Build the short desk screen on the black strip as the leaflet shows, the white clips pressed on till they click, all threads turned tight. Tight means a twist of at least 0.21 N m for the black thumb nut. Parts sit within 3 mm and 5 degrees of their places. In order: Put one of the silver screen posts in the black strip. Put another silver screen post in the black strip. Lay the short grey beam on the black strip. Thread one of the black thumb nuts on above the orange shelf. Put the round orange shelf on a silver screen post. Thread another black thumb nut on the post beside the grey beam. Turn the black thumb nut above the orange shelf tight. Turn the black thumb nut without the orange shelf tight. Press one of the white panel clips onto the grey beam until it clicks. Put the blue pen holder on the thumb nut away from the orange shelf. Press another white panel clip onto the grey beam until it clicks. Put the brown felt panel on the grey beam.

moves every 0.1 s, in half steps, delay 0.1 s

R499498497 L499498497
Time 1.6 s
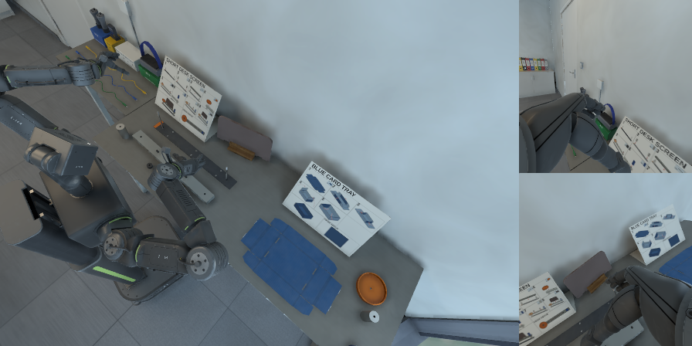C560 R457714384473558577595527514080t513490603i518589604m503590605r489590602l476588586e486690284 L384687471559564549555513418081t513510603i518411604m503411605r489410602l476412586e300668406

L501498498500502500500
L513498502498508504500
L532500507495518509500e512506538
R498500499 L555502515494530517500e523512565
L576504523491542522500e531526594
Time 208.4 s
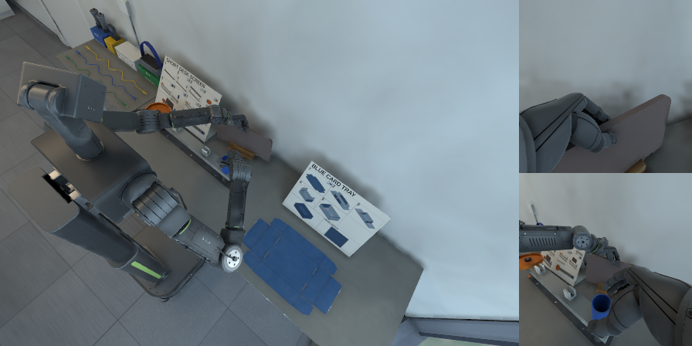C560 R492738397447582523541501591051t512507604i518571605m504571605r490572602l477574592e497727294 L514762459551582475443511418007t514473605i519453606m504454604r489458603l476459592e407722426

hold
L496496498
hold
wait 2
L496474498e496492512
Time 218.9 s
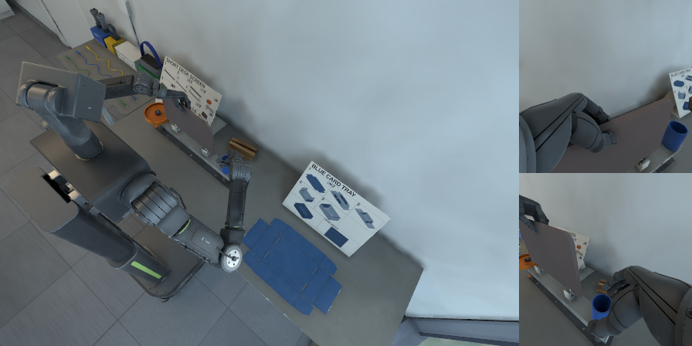C560 R491739397448582523541501591051t512507604i518571605m504571605r490572602l477574592e497727294 L446724449546579458429504430007t513473605i519454606m503454605r490456602l478458591e336710442

L496518498
L499518497
L499518497
L499516497
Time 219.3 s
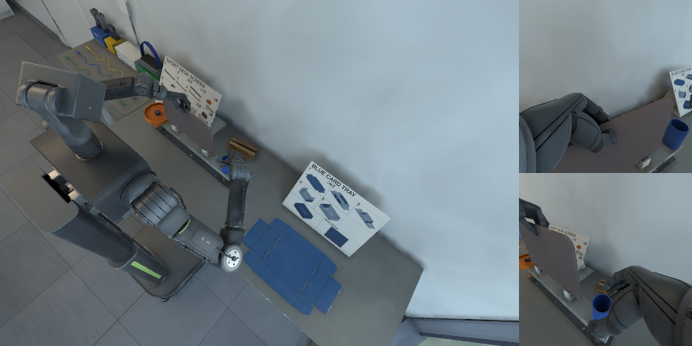C560 R491739397448582523541501591051t512507604i518571605m504571605r490572602l477574592e497727294 L446727449546579458429504430007t513473605i519454606m503454605r490456602l478458591e336710441

hold
L499506497
hold
hold
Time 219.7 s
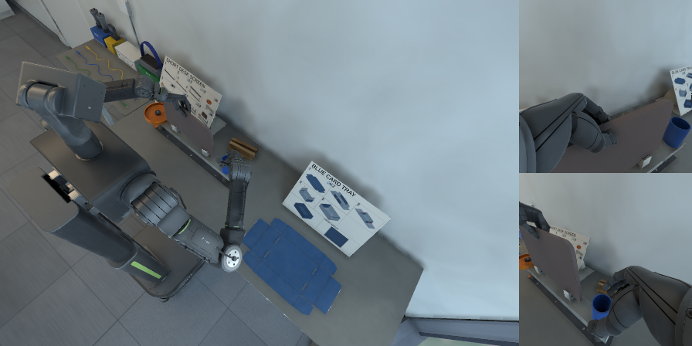C560 R491739397448582523541501591051t512507604i518571605m504571605r490572602l477574592e497727294 L446729449546579458429504430007t513473605i519454606m503454605r490456602l478458591e336711441

L498498499t502478492i497515494r501504498l500501500
hold
L498500499
L499506497
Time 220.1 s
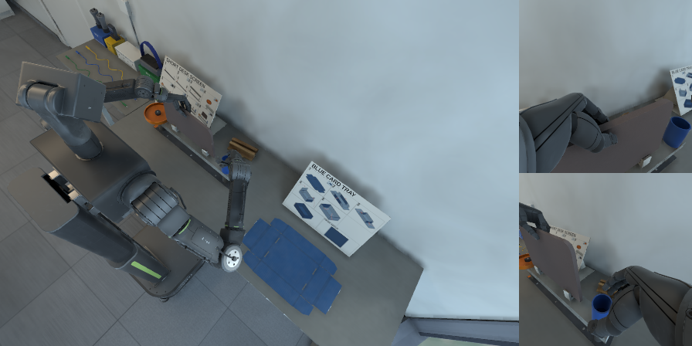C560 R491739397448582523541501591051t512507604i518571605m504571605r490572602l477574592e497727294 L446729449546579458429504430007t512473605i515454606m503454605r490456602l477458592e336711441

L499512497
L499516497
L498518499
L496518500
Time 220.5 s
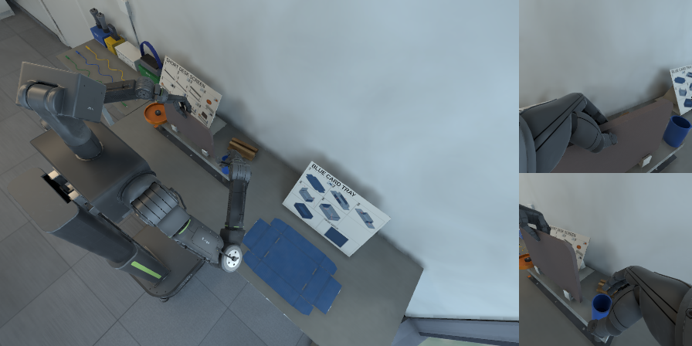C560 R491739397448582523541501591051t512507604i518571605m504571605r490572602l477574592e497727294 L446731449546579458429504430007t513473605i514454606m503454605r490456602l477458592e336712440

L496520500
L496520500
L497518501
hold
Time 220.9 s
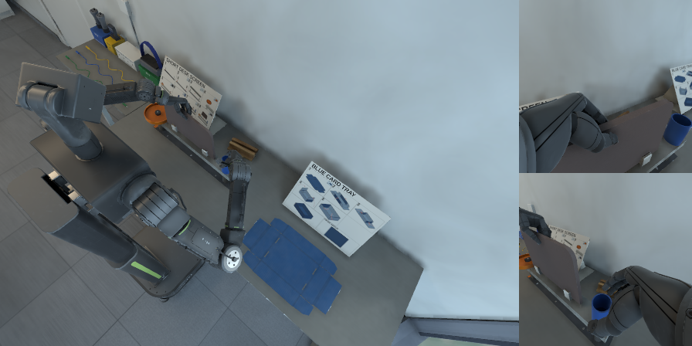C560 R491739396448582523541501591051t512507604i518571605m504571605r490572602l477574592e497727294 L446733448546579458429504430007t513474605i514454606m503454605r490457602l477458592e336713440

Lt500478492r500502499l499501500
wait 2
L494502504
L494496504t499478492i503514494
L494492504
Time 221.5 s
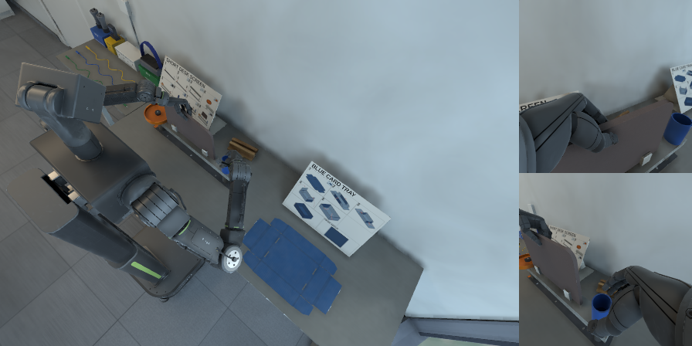C560 R491739396447582523541501591051t512507604i518571605m504571605r490572602l477574592e497727294 L446734448546578458429504430007t514474605i514454606m503454605r490456601l477458592e336713439

L495488502
Lt497477491i497510496r500502499
hold
hold
